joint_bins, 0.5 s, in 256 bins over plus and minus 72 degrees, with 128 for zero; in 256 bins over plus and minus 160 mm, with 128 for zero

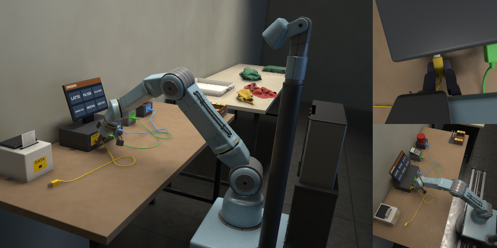R joints -9 37 -19 90 24 30 -36, 713 -36 43, 53 0 -85, -1 -100 -1, 16. Torso joints 343. Base. Camera -112 1083 583, 34 -89 -31, -93 -37 6

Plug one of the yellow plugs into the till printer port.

128 129 128 126 127 129 128 28 128 128 128 128
